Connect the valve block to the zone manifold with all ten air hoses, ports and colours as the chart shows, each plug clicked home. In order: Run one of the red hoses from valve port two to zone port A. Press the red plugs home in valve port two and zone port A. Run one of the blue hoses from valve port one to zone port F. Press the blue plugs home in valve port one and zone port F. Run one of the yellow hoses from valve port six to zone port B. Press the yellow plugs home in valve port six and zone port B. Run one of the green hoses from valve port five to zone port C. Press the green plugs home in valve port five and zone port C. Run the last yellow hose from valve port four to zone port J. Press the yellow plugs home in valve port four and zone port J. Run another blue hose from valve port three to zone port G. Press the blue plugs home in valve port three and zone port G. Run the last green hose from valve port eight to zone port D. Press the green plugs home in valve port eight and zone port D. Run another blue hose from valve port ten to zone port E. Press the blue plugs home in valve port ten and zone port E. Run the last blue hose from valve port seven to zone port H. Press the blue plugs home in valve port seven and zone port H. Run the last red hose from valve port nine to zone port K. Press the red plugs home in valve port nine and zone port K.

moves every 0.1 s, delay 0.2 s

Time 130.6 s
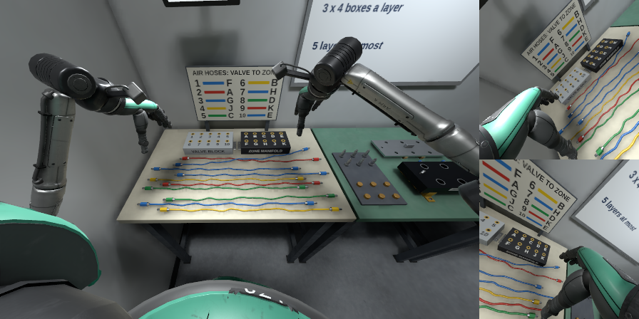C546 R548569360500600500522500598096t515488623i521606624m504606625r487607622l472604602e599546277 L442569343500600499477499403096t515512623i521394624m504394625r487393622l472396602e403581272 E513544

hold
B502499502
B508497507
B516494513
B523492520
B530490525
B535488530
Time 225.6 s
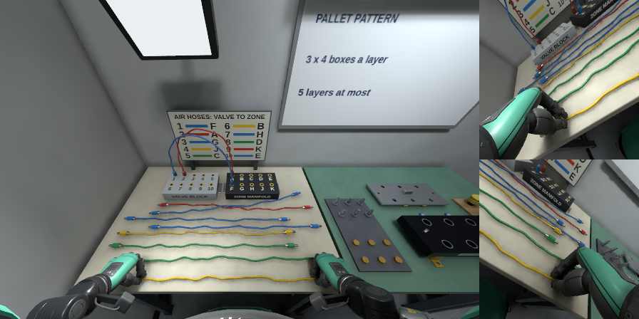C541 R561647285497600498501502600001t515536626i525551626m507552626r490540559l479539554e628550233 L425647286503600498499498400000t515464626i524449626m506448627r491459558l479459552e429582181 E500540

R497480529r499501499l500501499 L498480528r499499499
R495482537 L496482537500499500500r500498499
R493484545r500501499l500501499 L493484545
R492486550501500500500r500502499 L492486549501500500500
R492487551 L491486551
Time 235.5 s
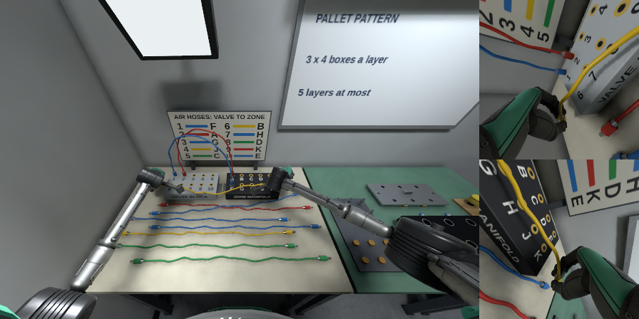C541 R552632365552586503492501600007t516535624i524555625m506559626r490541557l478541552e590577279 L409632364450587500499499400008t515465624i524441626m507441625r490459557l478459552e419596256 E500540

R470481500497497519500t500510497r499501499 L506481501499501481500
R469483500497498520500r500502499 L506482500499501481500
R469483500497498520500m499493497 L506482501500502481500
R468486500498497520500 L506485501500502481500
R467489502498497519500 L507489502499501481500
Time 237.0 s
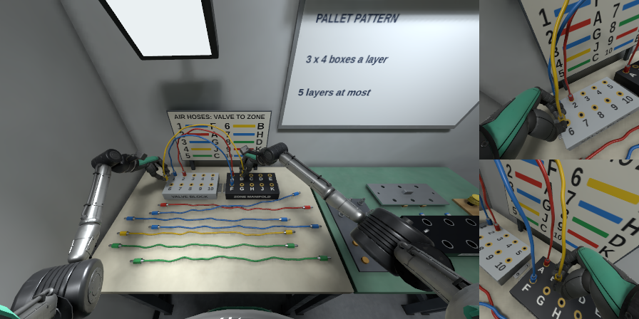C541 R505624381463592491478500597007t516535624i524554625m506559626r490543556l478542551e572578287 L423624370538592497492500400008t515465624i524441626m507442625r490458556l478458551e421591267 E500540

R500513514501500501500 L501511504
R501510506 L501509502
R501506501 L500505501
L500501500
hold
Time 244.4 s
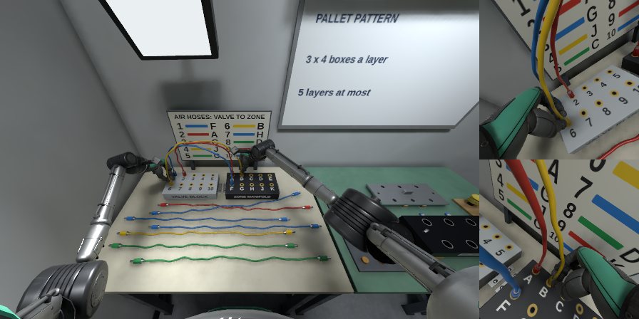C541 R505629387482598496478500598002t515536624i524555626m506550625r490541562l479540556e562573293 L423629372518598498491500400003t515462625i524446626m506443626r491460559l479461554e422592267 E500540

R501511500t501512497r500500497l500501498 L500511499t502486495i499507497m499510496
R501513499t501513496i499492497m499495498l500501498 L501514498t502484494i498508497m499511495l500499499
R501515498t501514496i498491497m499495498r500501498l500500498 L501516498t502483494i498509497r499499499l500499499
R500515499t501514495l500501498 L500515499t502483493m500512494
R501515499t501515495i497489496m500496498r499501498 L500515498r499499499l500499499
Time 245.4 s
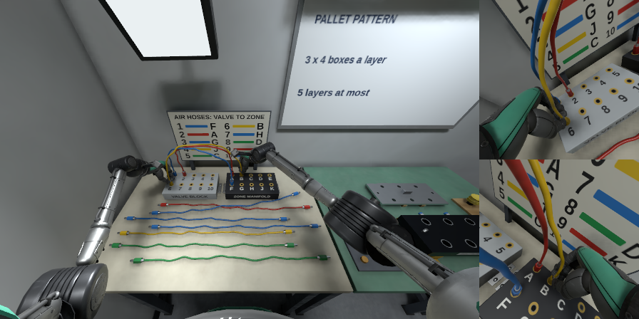C540 R505631387481598497478499598000t515538623i525556626m506546623r490542557l478542551e561574293 L423631372519598500491502400002t515461624i524445626m507442627r490458556l478459551e422593266 E500540

R500513501 L500513500
hold
hold
R499508501t501513495i497489496m500498499r500501499 L500508500t501485495i498508497m499512495
R499503501t501510497i498491497m500499500 L500504500t501488496i498507497m499511495r500499500
R499499501t501507498i498492498m500500501 L500499501t501491497i498506497m499510496
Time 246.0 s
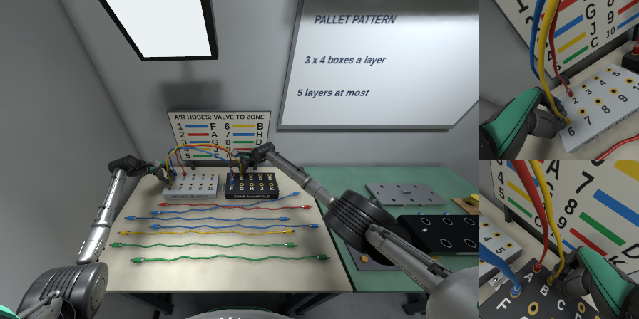C540 R505631388481598496478499598000t515538623i525556626m506546623r490542556l478542551e561573293 L423631372519598500491502400002t515461624i524445626m507442627r490458556l478459551e422593267 E500540

R499495501t500506499i498493498m500501501 L500496501t501492498i498505498m499509496
R500495500t500506499r500500501 L500495500t501493498i499504499m499508497
R500495500t500506499l501499501 Lt501495499i499503499m500506497r500501502l500500501
Rt501505499m500501501r500499502 Lr500501503l500501502
R500497500i499494498r500499503l501499502 Ll501501503
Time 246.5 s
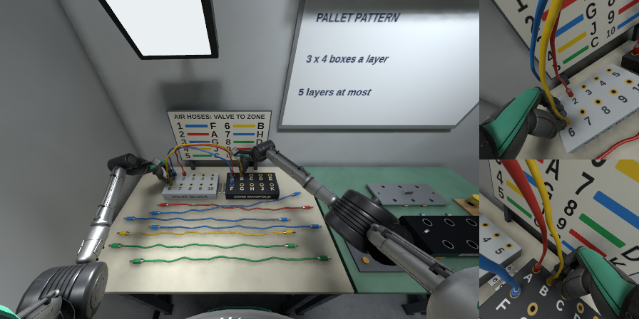C541 R505630386482598495478501598000t515537625i524555626m506546624r490543556l478542551e562573292 L424630371519598498491500400003t515463625i524445626m506443627r490457556l478459551e423593265 E500540

Rl500499502 Lr500501502
Rl501500502 Lt501494498
Rt501503498i499498499m501504500r500500502l500500502 Lt501497499i500500499m499503498r500500502l500500502
Rt501498499i499504500m501511501r500500503l501498503 Lt500502499i500495500m499498498r500502503l501502503
Rt501495500i501511501m500515501r500498506l500498503 Lt500506500i500492500m500494499r500503504l501502503
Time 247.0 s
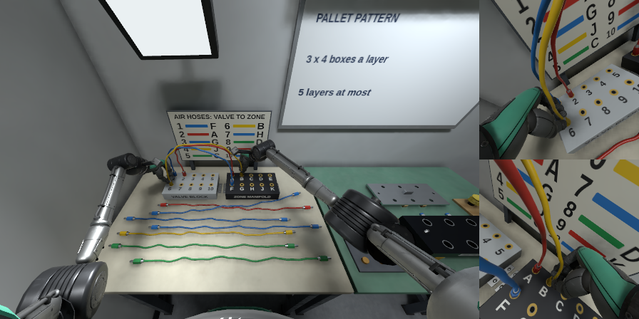C541 R505630387482598495478500598000t514536625i525554626m506548624r490542560l479541554e562573292 L424630371519598498491500400004t515463625i524445625m507443627r490458560l479460554e423593266 E500540

Rt501494500i501510499l500500502 Lt500507499i500492500m500493499r500502504l500502503
Ri499506499m500507500l500500502 Lt500505500i500495500m500495500r500500502l500500502
Rt500498500 Lr500499501
Ri499500500l500500502 Lr500499501l500499501
hold
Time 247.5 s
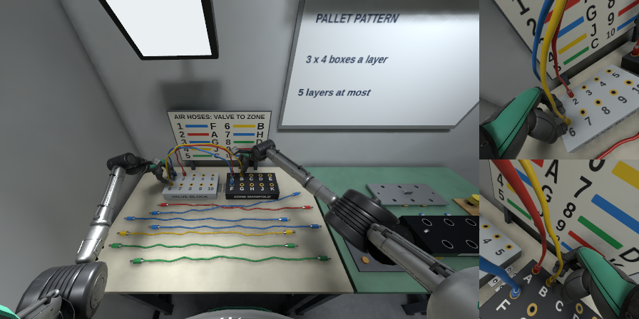C541 R505630387482598496478500598018t515530624i524563625m506563625r490540566l479539558e562573292 L424630371519598498491500400018t515470624i524437625m506437625r491460565l479462558e422593266 E500540

R502498499500502500500l500500501 L498498500r500500501l500500501
R505495500500504500500 L495495501
R510491500500507500500 L490491500
R512488498500509499500 L488488498
R512487490500508498500 L488485493500500502500
R509487480500505497500 L491484487500500503500
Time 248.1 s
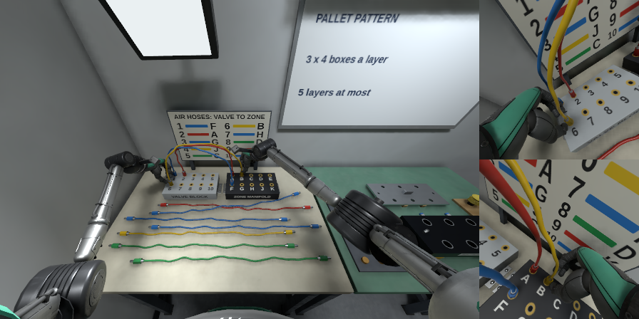C541 R508627387482598497485500599018t515530624i524563625m507563625r490540566l478539560e566574291 L421627372518598498491500400018t515470624i524437625m506437625r491460566l479461559e421592266 E500540

R506490468500503496500e527508487 L494488479500500504500
R503493458500501496500 L497492473499500504500
R501496450499500496500 L499496470499501504500
R501499447499499496500 L499498469500501504500
R503500447499499496500 L500500469500500503500
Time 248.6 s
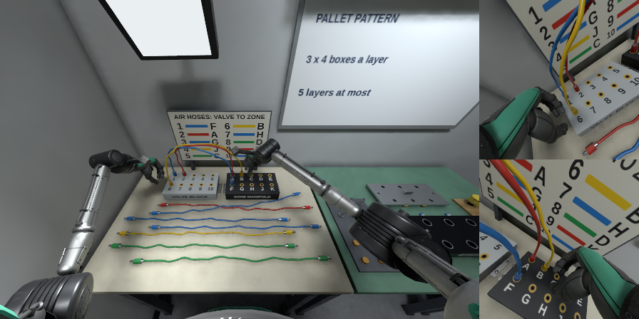C541 R512622372487599499492500600018t515530624i524563625m507563625r490540566l478539560e579579284 L417622362512599498491499400018t515470624i524437625m506437625r491460566l479461559e417595257 E500540

R507502449499500496500 L501501469499500503500
R516504454499501497500e528504478 L503504468499499503500
R525508459499501498500e533500475 L505507467
R533511463499501498500 L508510466499499501500
R538512465 L508510465500499501500
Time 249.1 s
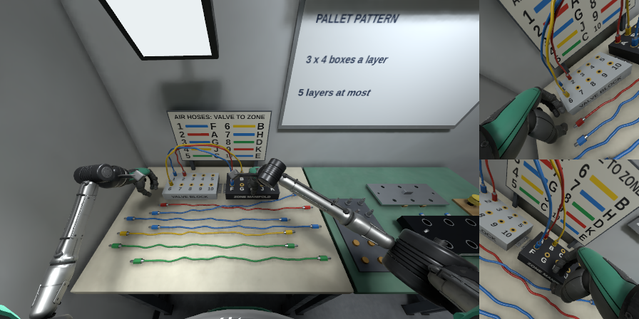C541 R517622347493600499493500600018t515530624i524563625m507563625r490540566l478539560e594582271 L417622346507600498492499400018t515470624i524437625m506437625r491460566l479461559e417599241 E500540

R540512466499501499500 L508512465500498501500
R541512466499502499500 L508512465e512503463
R540512466499502499500 L508512465499498501500
R540512466499502499500 L508512465499498501500
R540512467 L508512465
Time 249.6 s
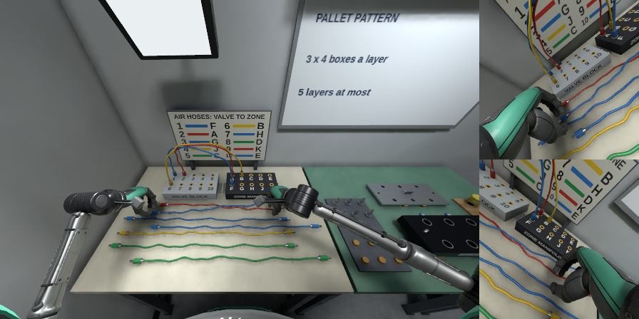C541 R537629329495600499496501600018t515530624i524563625m507563625r490540566l478539560e612575253 L421628327505600499495499400018t515470624i524437625m506437625r491460566l479461559e421601221 E500540

R539512467500501499500 L508512465499499500500
R538511468500502499500 L507512467499498501500
R535510470 L507511469500498501500
R527508477499501499500 L505508476
R518506485 L504505485e500491483
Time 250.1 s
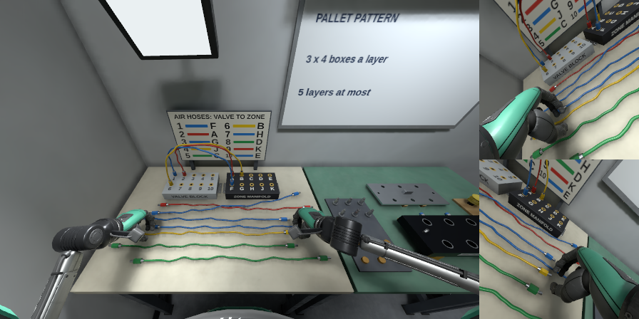C541 R557635311496600499499501600018t515530624i524563625m507563625r490540566l478539560e626556239 L425634310504600498498498400018t515470624i524437625m506437625r491460566l479461559e428597202 E500540

R508503494 L502503493499499500500e496494492
R502501498 Le497498498
hold
hold
R501505493 L500505493500499500500
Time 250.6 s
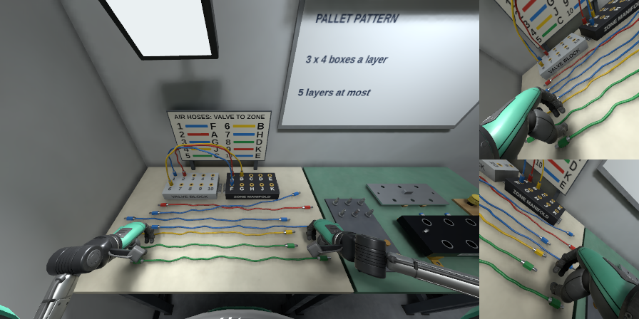C541 R563637306497600498500502600018t515530624i524563625m507563625r490540566l478539560e628550237 L426636304503600498500498400018t515470624i524437625m506437625r491460566l479461559e428595197 E500540

R500511485 L500511486500498500500e501490484
R500516481500499500500 L501517482500497500500e497486480
R500518483 L501519483500497500500e499488483
R500520489500499500500 L500520490
R500518496 L500517497
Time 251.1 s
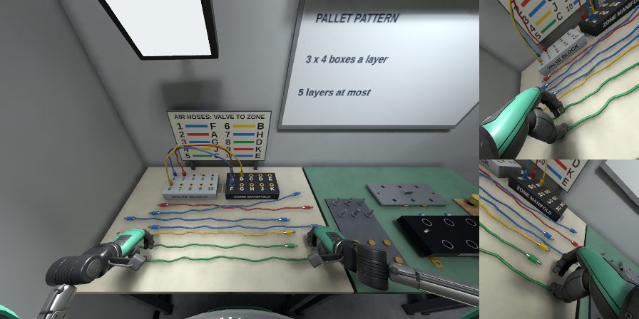C541 R563642300497600498499502600018t515530624i524563625m507563625r490540566l478539560e628551236 L426641298504600498503498400018t515470624i524437625m506437625r491460566l479461559e428590190 E500540

R500513500 L500512500
R500507501 L500507501
hold
L500502500500500500500
hold
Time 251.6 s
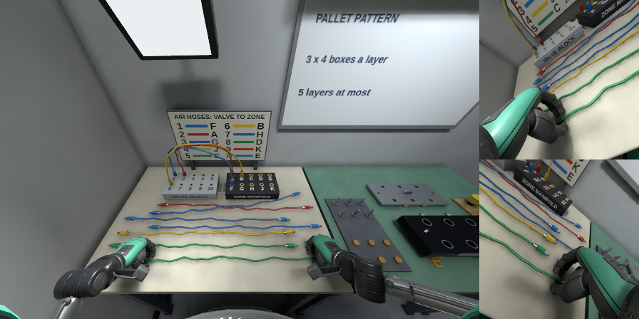C541 R563648299497600498499501600018t515530624i524563625m506563625r490540566l478539560e627554235 L426648297504600498504498400017t515470624i524437625m506437625r491460566l479461559e429590190 E500540

Rm500501501 Lm500499501
Rt500503500i500498500m500498501 Lt500498500i500501500m500501501
Rt500505500i500496500m500496500 Lt500496500i500504500m500504500
Lt500495500
Rt500506500i500496500m500495500 Lt500495500i500504500m500504500
R501505501t500506499i500496500m500496500 Lt500495500i500504500m500504500
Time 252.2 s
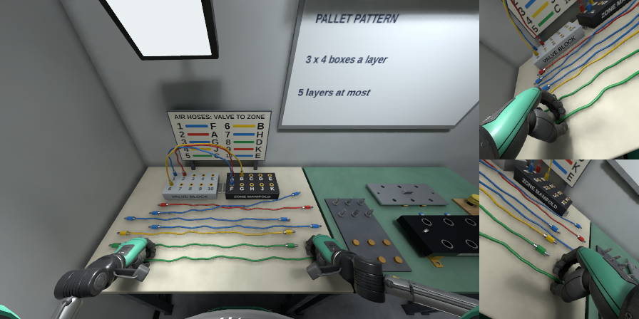C541 R563647298496600498499502600014t515531625i524560625m506560625r490540566l478539560e627554235 L426647297504600499504499400012t515468624i524440625m506440625r491460566l479461559e429590190 E500540

Rt500507499i500496500m500496500 Lt500495500i500504501m500504501
Rt500507499i500495500m500495500 L500503501t500494499i500504500m500504500
Ri500495500 L500503501t500493499i500505500m500505500
Rt501508499i500495500m500495500 Lt500494500i500506500m500505500
Rt501509499i500495499m500495500 Li500506500m500505500
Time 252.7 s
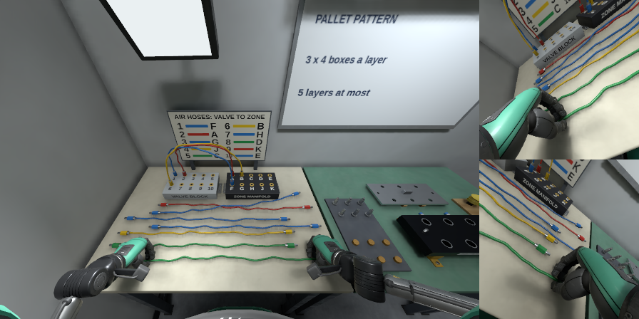C540 R563647298496600498498502600005t514533625i524553625m506553625r490540566l478539560e627554236 L426647297504600499504499400004t515464625i524445626m506445625r491460566l479461559e429590190 E500540

Ri500495499m500495500 Lt500497499i500507498m500506499
Rt501511499i500495499m500495500 Li499505498m500507499
Rt500513498i499496499 Lt500490497i499504498m499503498
Rt501513496i498498499m499496498 Lt501484496i498504499m499504498r499499498l500499498
Rt501519495i498495498m499493497r500501498l501500498 Lt501480495i498505498m499505497r500500497l501500497
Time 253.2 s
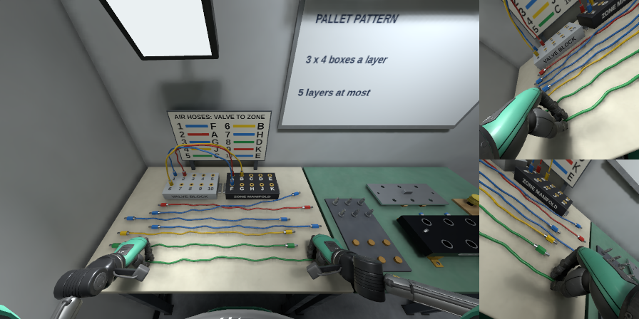C541 R563647299497600498498502600002t515532627i525549625m507549626r490540566l478539560e627554235 L426647297504600499504499400002t515467626i524451625m507449626r491460566l479461559e429590190 E500540

R501506500t501521494i498494498r500500497 Li498506498l501500497
Rm499492497l501500497 Lr500500497l501500497
Rr500500497 Lr500500497
Rr500500497l501500497 Ll500500498
Lr500500497l500500498
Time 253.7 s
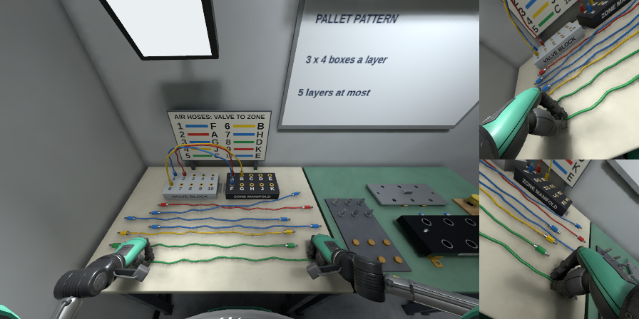C540 R563647299497600498498502600001t515533627i524548625m507549626r490540563l479539557e627554235 L426647297504600499504499400001t515464626i524449626m507448626r490460561l479461555e429590190 E500540

Ri498495498r500500497l500500498 Ll500500498
R501505500m499493496l500500498 L500503500
R501502501 L501500501r500499498l500499498
R500497503r500501498l500501498 L501495504
R499488510 L500487510
R497481517 L499480518r499499499l500499499
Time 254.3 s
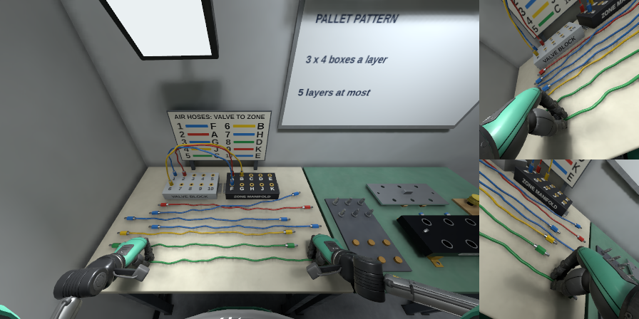C541 R563647299497600498499502600001t515533627i524549625m507549626r491540559l479539553e627554235 L426647297504600498504498400001t515464626i524449626m507447626r491460558l479460552e429591190 E500540

R495479527r499501499l500501499 L496478528
R492480536 L493480537r499499499
R490482544501500500500r499501499l500501499e491519518 L490483545501501500500r500498499l500499500
R489484548501501500500r500501499 L489484549501501501500
R489484550 L489484550
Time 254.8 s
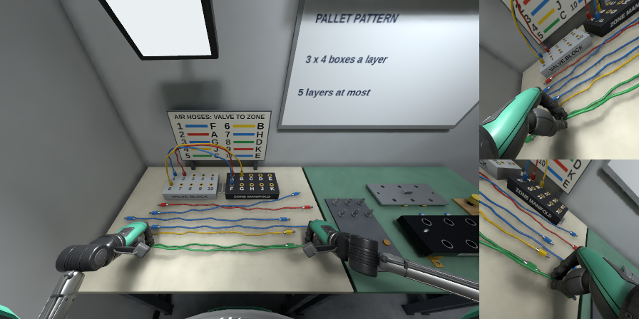C541 R561638312497600498499502600001t515534627i524549625m507550626r490541557l478541551e625558240 L425638310504600498504498400001t515464626i524449626m507447627r490458556l478459551e423597206 E500540

R490484549r500502499 L489484549
R490484549501500499500 L488485549501501500500
R489485549t501520494 L489485549
R489488549502501500500 L489488549
R490493549 L489493549502501501500
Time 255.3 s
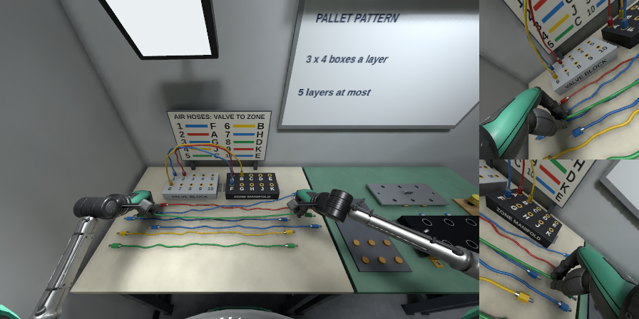C541 R554629340497600499499501600001t515534627i524549625m507550626r490543556l478541551e616570255 L418629339503600499502499400001t515464626i524449626m507447627r490457556l478458551e416599233 E500540

R490501546 L490501546
R491508541501501499500e475508528 L491508541
R494515529 L493515530
R497517518 L496518518
R499516507502500500500 L499516507
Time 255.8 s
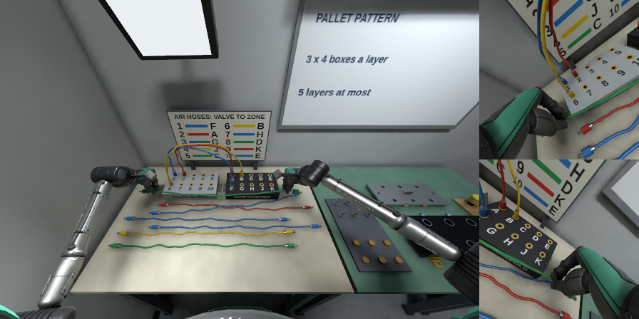C541 R550630361498600500500500600001t515534627i524549625m507550626r490543556l478541551e603576269 L414630360502600500500500400001t515464626i524449626m507447627r490457556l478458551e416595254 E500540

R501511501 L500511501
R501506499 L500506499501501500500
R500502500
L500501500501500500500
hold
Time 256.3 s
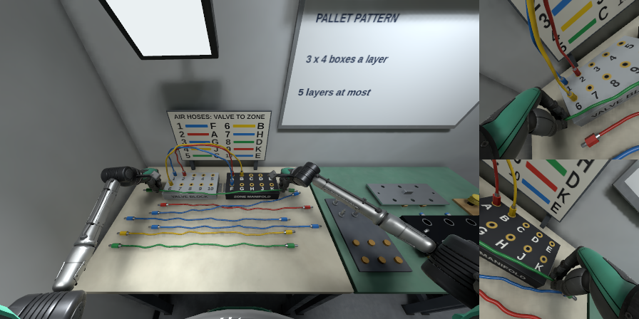C541 R549636364498600502500498600001t515534627i524549625m507550626r490543556l478541551e600578270 L413635363502600501500501400001t515464626i524449626m507447627r490457556l478458551e417595255 E500540

hold
hold
hold
hold
hold
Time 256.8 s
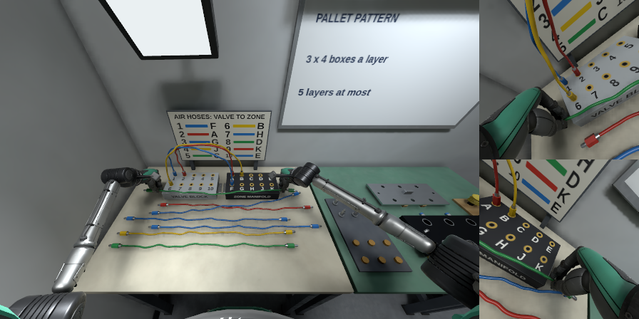C541 R549636364498600502500498600001t515534627i524549625m507550626r490543556l478541551e600578270 L413636363502600502500502400001t515464626i524449626m507447627r490457556l478458551e417596255 E500540

hold
hold
hold
hold
hold
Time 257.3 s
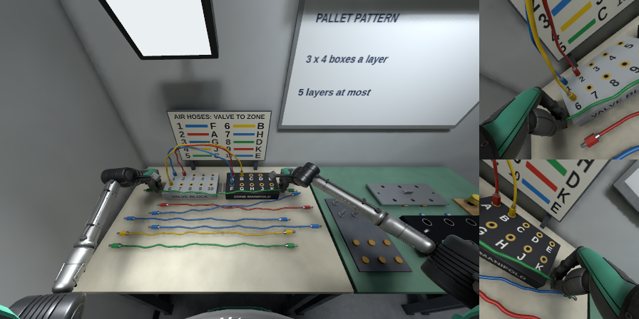C541 R549636364498600502500498600001t515534627i524549625m507550626r490543556l478541551e600578270 L413636363502600501500501400001t515464626i524449626m507447627r490457556l478458551e417596255 E500540

hold
hold
hold
hold
hold
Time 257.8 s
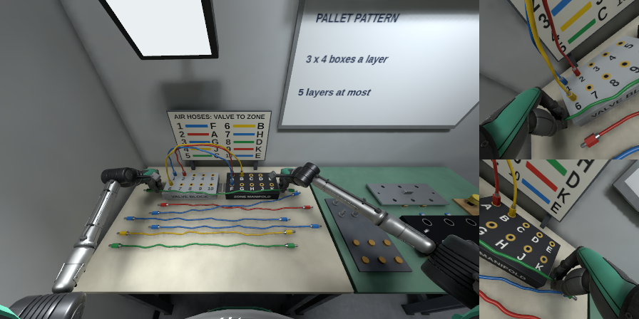C541 R549636364498600502500498600001t515534627i524549625m507550626r490543556l478541551e600578270 L413636363502600501500501400001t515464626i524449626m507447627r490457556l478458551e417596255 E500540

Li498508497
Rt501516495i499497499m499496497r500499501l500500501 Lt501487495i499505498m499504497r500500501l500500501
Rt501504497i501510502m499507499r500498503l500500503 Lt500498497i500494500m500494498r500503503l501501504
Rt500493498i500517501m499518500r500496507l501498507 Lt500509499i500485501m500486499r500504506l501502506
Rt500489498i500519500m499518499r500498506l500498505 Lt500512499i499483500m500485500r500501505l501502507
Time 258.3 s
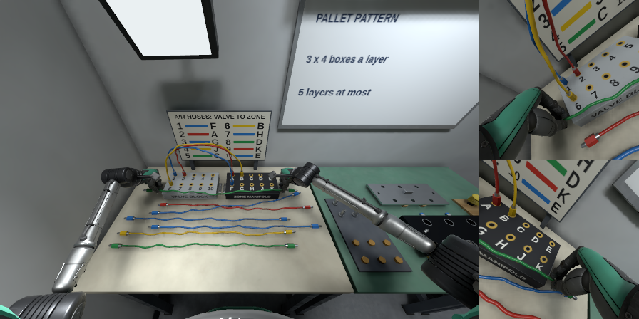C541 R549636364498600502500498600001t515534626i524549625m507551626r490543556l478541551e600578270 L413636363502600501500501400002t515464626i525448626m506447626r490457557l478458552e417596255 E500540

Ri499516498l500499503 Li499485499m500488500r500500504
Rt500494500i499508499r500500502l500500502 Li499494499m500495500r500500502l500501503
Rm500501500r500500502 Lt500502500r500500502
Rr500500502 Lr500500502
Rr500500502l501500501 Lr500500502
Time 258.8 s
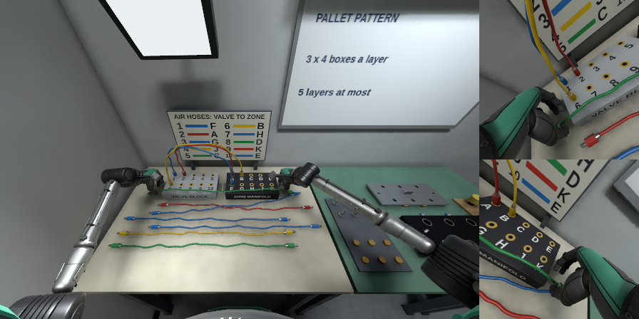C541 R549636364498600502500498600031t515524624i523570626m506570625r490540564l478540558e600578270 L413636363502600501500501400030t515476624i523430626m506430625r490460564l479461559e417596255 E500540

Rr500500502 Lr500500502
R500498500 L500498500
R500496500500500499500 L500496500500500501500
R501495500500500496500 L499495500500500504500
R502496500500500492500 L499496500500501508500
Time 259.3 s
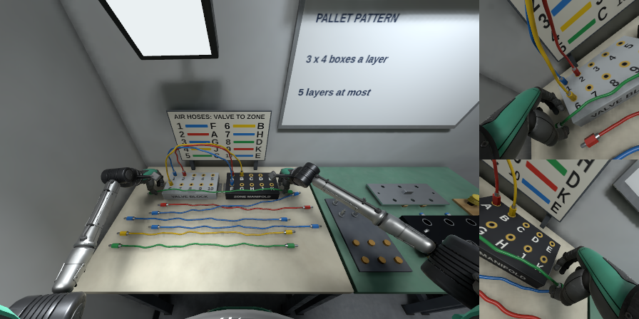C541 R549635364498600502500498600031t515524624i523570626m506569625r490540566l479540559e600577270 L413635363502600501500501400030t515476625i523431626m506430625r490460566l479461560e417595255 E500540

R502498500500499488500 L498498500500501512500
R502501500500498484500 L498500500500501516500
R503502501500499483500 L498502501500501517500
R503503501500499483500 L498503501500502517500
R503503500500499483500 L498502501500502518500
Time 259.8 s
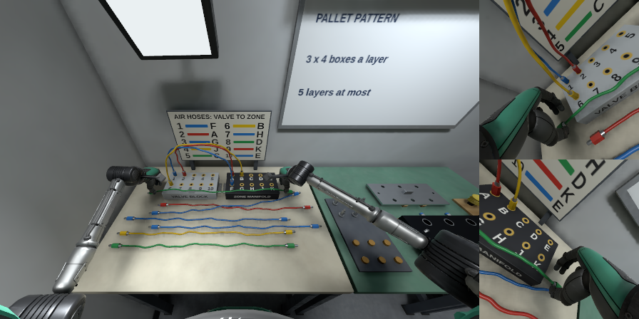C541 R551635364517598502498498600031t515524624i523570626m506569625r490540566l479540559e597578273 L412634363482598502498501400030t515476625i523431626m506430625r490460566l479461560e417596255 E500540

R503503500500499482500 L497502500500501518500
R503503500500499482500 L497503500500501517500
R503503500500498482500 L497504500500502517500
R503503500500498483500 L497503500500502517500
R503504500500499483500 L497503500501501517500
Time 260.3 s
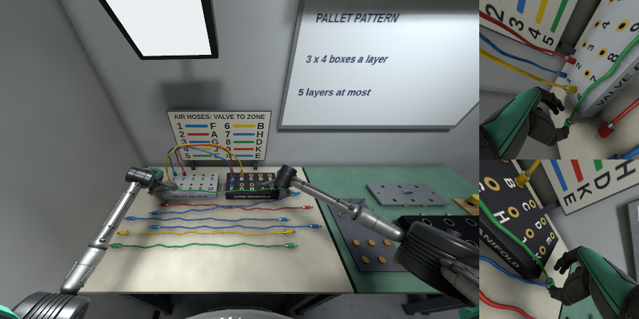C541 R554636364547588503496499600031t515524624i523570626m506569625r490540566l479540559e590578278 L409635364453588503495500400030t515476625i523431626m506430625r490460566l479461560e418596255 E500540

R503503500500499485500 L498503500501501515500
R502502500500499489500 L499503500500501512500
R501501500500500493500 L499501500500501507500
R501500500500500497500e498497504
hold
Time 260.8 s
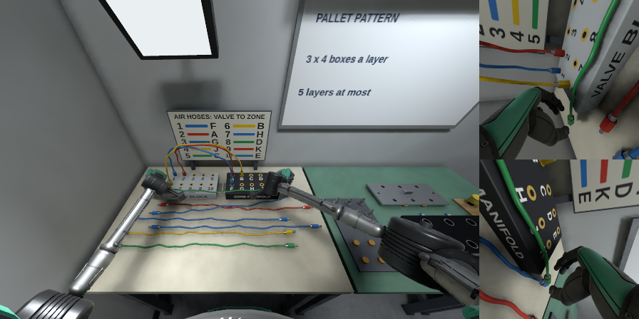C541 R556637365567574504494500600031t515524624i523570626m506569625r490540566l479540559e585579281 L407636364432573505493500400030t515476625i523431626m506430625r490460566l479461560e419597255 E500540

hold
R499505499500502500500 L500505500500498501500
R499509499500504500500 L500511499500496502500
R499512499500505500500 L500513499500496502500
R500511499500505500500 L500512499500496502500
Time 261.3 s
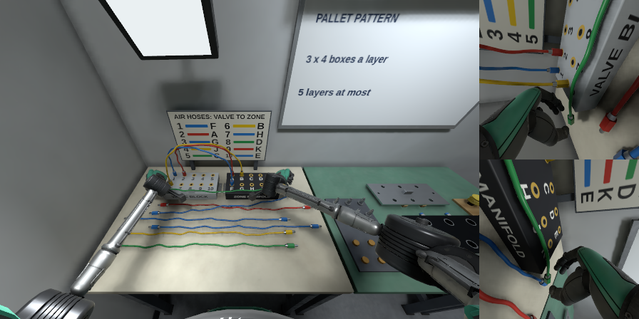C541 R556638365569573503496500600031t515524624i523570626m506569625r490540566l479540559e583579282 L407638364431572504495500400030t515476625i523431626m506430625r490460566l479461560e421597255 E500540

R500507499 L500507500
L500502500500499501500
hold
hold
Rt500503500i500496500m500497500 L500500500t500497500i500503500m500503500
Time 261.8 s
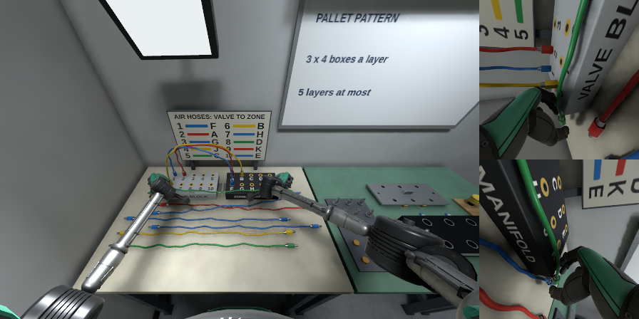C541 R556642364569573499501500600031t515524624i523570626m506569625r490540566l479540559e580580282 L406642363429570501499500400030t515476625i523431626m506430625r490460566l479461560e423597256 E500540

Rt500505500i500494500m500495500 Lt500494500i500506500m500505500
Rt500505500i500494500m500495500 Lm500505500
Rt500505500i500494500m500495500 Lt500495500i500506500m500505500
R500500500t500504500i500494500m500495500 Lt500495500i500506500m500505500
Rt500504500i500494500m500495500 Li500506500m500505500
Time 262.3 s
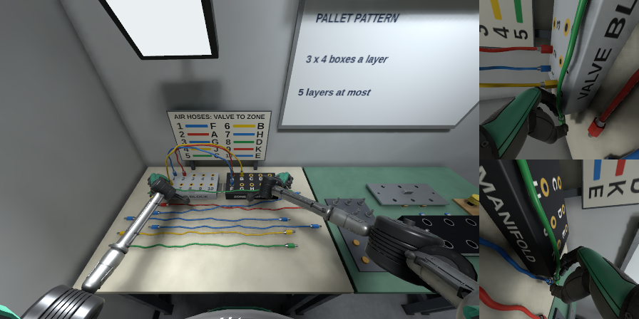C541 R556642364569573499501500600019t515529624i523563626m506564625r490540566l479540559e580580282 L406642363429570501499500400019t515470625i523437626m506436625r490460566l479461560e423597256 E500540

Rt500505500i500494500m500495500 Lt500495500i500506500m500506500
Rt500505500i500494500m500495500 Lt500495500i500506500m500506500
Rt500500499m500499500 Lt500500499i500507500m500501500
Rt500505498i500497498m500498498r500500499 Lt500493498i500504498m500504498
Rt501510497i499496498m500497498r500500497l500500498 Lt501488496i499506497m499506497r500500498l500499498
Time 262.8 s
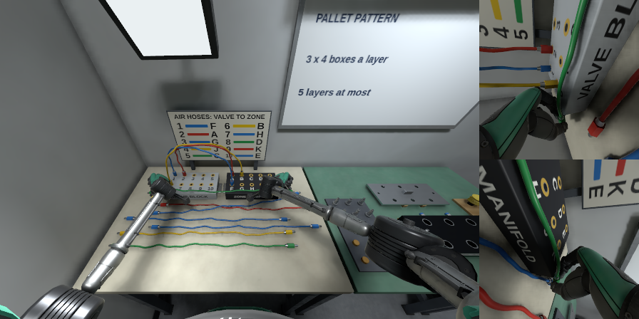C541 R556642364569573499501500600010t515532625i524556627m506559626r490540566l479540559e580580282 L406642363429570501499500400010t515468625i524444627m507441626r490460566l479461560e423597256 E500540

Rt501514497i499496498m500496498 Lt501484496i498507497m499508497r500500497l501500497
Rt501512497r500500497l501500497 Ll501499497
Ri499494498m500494498r500500497 Lr500500497l501499497
Rr500500497l501500498 Lr500500497
Rr500500497l500500498 Ll500500498
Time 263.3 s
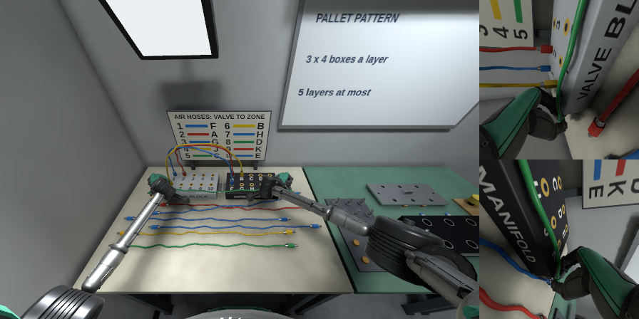C541 R556642364569573499501500600008t515534624i524556626m506559625r490540562l479540556e580580282 L406642363429570500499500400007t515466625i524445626m506442626r490460563l479460556e423597256 E500540

Lr500500497l500500498
R500499500500500501500r500501497l500500498 L501499500
R499495500500500503500 L501494499500500497500r500499497l500499498
R498488500500500506500r500501498l500501498 L502488498500500494500
R497479500500499510500 L504478496499501489500
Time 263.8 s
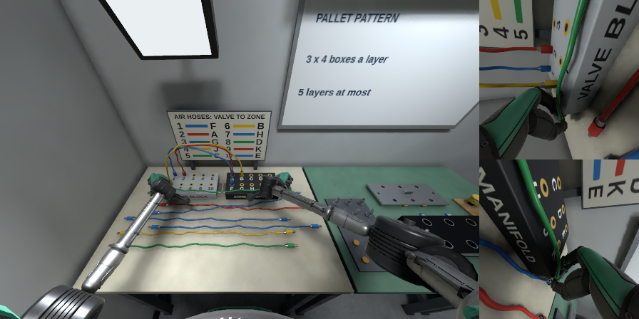C541 R556641364567575499501500600008t515534624i524556626m507559626r490540558l479540553e581580282 L407640363431572501499500400007t515466625i524445626m506442626r490459558l479459553e422597256 E500540

R494473500500499515500 L508473494499501485500r499499498l500499498
R491472500499499517500m499494497r499501499l500501499 L515471493499501482500
R486474500499499518500 L522474492499501481500
R482478500499499519500 L530478492499501481500r500498499
R479482500499499519500t502511497r500502499 L535482492499501481500
